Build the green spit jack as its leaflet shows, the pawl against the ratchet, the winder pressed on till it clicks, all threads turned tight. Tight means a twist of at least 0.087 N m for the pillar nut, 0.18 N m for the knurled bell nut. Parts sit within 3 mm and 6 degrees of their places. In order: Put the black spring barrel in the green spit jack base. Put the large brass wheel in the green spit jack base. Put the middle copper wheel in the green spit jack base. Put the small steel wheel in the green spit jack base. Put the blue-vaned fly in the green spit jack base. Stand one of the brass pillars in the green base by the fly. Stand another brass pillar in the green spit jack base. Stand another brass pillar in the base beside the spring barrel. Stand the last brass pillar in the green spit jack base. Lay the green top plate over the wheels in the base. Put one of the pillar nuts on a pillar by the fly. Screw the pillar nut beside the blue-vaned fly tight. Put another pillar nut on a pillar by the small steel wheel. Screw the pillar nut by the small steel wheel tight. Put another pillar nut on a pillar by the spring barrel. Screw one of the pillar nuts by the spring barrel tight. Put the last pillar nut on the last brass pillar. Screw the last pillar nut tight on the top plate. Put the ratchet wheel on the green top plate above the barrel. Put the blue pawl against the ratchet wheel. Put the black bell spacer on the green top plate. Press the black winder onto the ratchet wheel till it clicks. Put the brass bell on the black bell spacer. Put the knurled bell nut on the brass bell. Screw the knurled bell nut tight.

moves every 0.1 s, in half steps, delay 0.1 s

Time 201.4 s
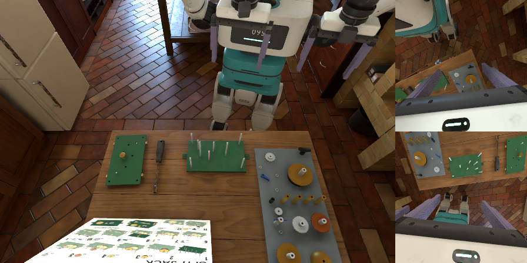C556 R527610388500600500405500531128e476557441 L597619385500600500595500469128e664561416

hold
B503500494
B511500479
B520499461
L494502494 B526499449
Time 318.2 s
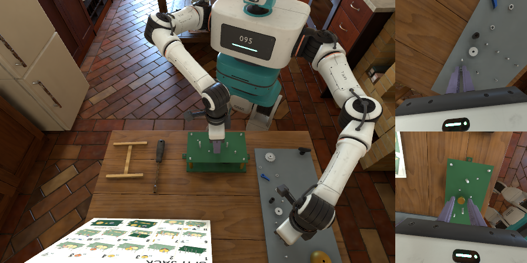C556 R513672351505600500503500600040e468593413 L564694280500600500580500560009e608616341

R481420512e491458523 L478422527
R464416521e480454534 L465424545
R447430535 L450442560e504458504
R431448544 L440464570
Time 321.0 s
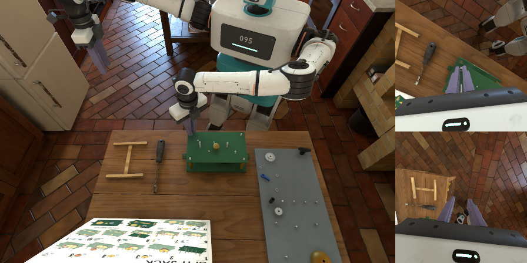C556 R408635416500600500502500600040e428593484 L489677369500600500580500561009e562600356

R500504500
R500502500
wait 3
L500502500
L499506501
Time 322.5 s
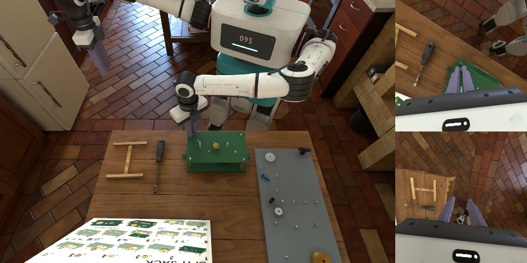C556 R408635416500600500502500600040e428593484 L489679368500600500580500561009e562601356

L500500500500586500500
L500500500500600500500
L500500500500600500500
L500502500500600500500
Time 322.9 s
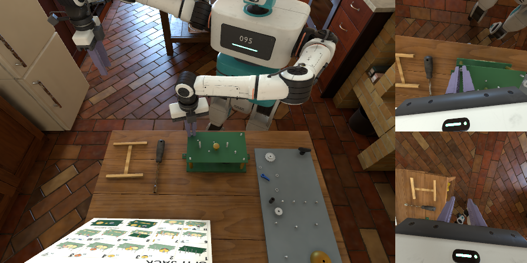C556 R408635416500600500502500600040e428593484 L489679368500600500600500504009e563604355

L500502500501600499500
L500502500501600499500
L500502500500600500500
L500502500500600500500e500502500
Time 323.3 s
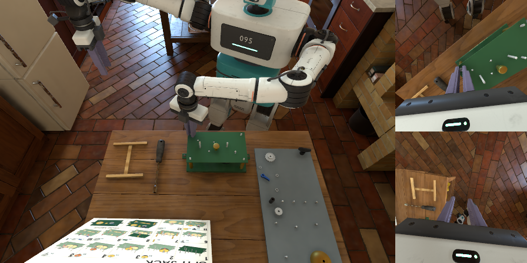C556 R408635416500600500502500600040e428593484 L489680368500600500575500433009e562607355

L500502500500594500510
L500502500500558500509
L500502500500520500500
hold
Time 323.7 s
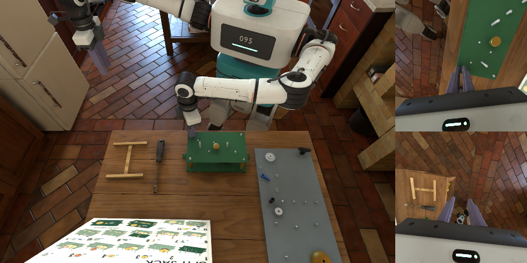C556 R408635416500600500502500600040e428593484 L489680369500600500529500404009e562607355

hold
hold
L500498500
hold
hold
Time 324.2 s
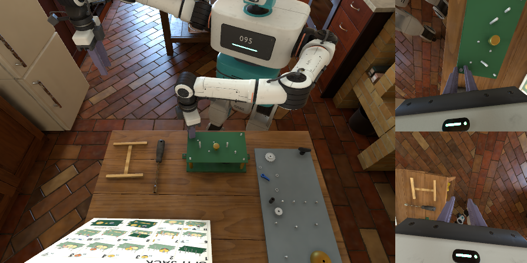C556 R408635416500600500502500600040e428593484 L489680369500600500529500404018e562607355

hold
L500500500500456500500
L500498500500412500500
L500498500500396500500
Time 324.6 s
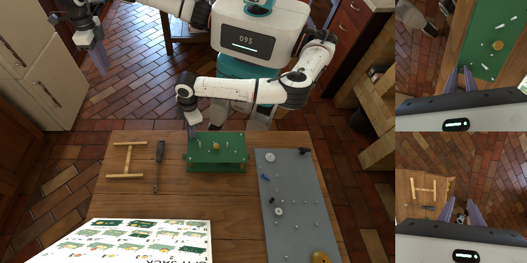C556 R408635416500600500502500600040e428593484 L489679368500600500558500419018e562606355

L500500500500394500500
L500500500500394500500
L500500500500396500500
L500500500500396500500e499484504
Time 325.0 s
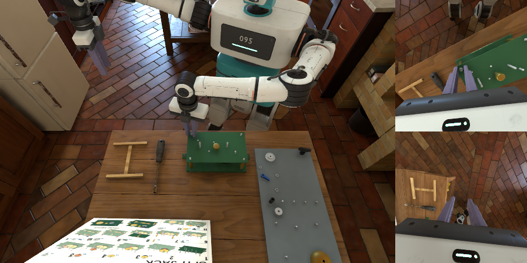C556 R408635416500600500502500600040e428593484 L489679368500600500599500486018e562605355

L500500500500394500500
L500500500500394500500
L500500500500396500500
L500500500500396500500
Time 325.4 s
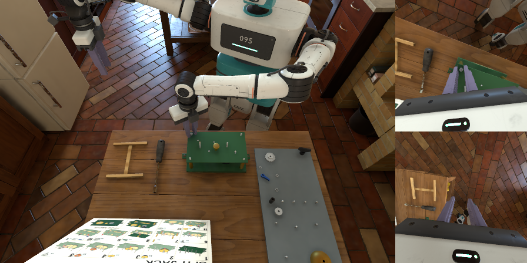C556 R408635416500600500502500600040e428593484 L489679368500600500579500562018e562602356

L501500501500396500500
L500500500500396500500
L500500500500394500500e498480507
L500500500500394500500
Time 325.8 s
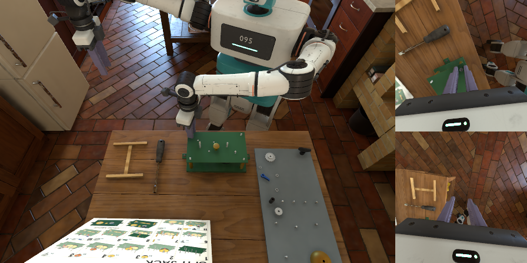C556 R408635416500600500502500600040e428593484 L489680368500600500520500598018e562600357

L500500500500396500500
L500500500500396500500
L500500500500394500500
L500498500500394500500
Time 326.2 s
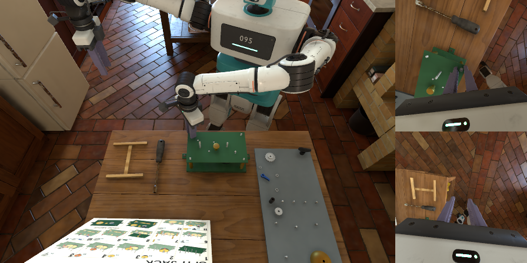C556 R408635416500600500502500600040e428593484 L489680369500600501435500576018e561595359

L500500500499396499500
L499500501500396500500e494476514
L500500500500396500500
L501498499500394500500
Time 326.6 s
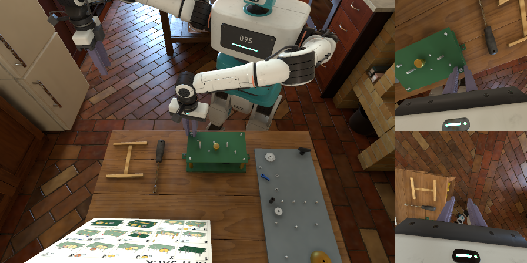C556 R408635416500600500502500600040e428593484 L489679369500600500400500506018e561590361

L500500500500394500500
L500500500499396499500
L500500500500404500482
L500500500500440500500
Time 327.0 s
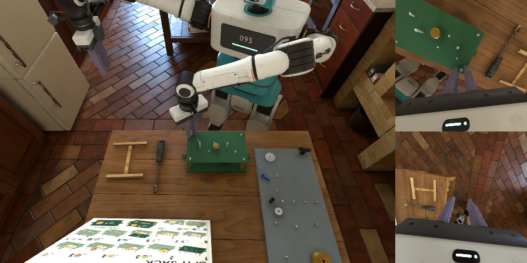C556 R408635416500600500502500600040e428593484 L489679368500600500425500434018e560586364

L500500500
L500500500500498500500
L500500500500508500500
L500500500500544500500
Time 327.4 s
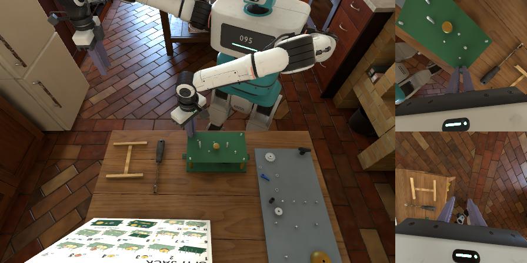C556 R408635416500600500502500600040e428593484 L489680368500600500430500429009e559586365

L500500500500584500500
L500500500500602500500
L500500500500604500500
L500500500500606500500
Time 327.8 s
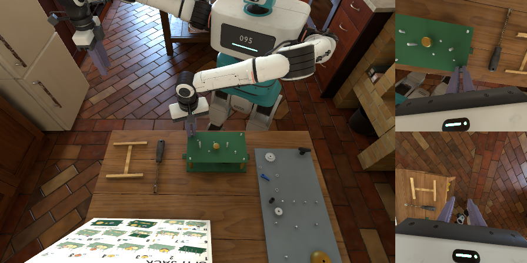C556 R408635416500600500502500600040e428593484 L489680368500600500400500492009e560590362

L500500500501606499500
L500500500501606499500
L500500500500604500500
L500500500501604501500e504512493
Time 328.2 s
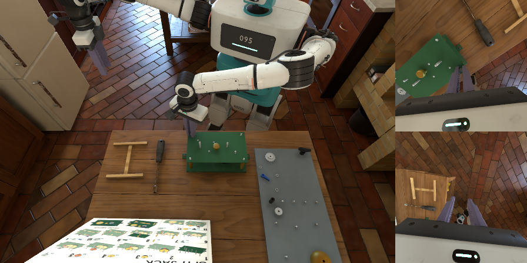C556 R408635416500600500502500600040e428593484 L489680368500600500426500567009e561595359

L500500500501606501500
L500500500500606500500
L500500500500606500500
L500500500500604500500
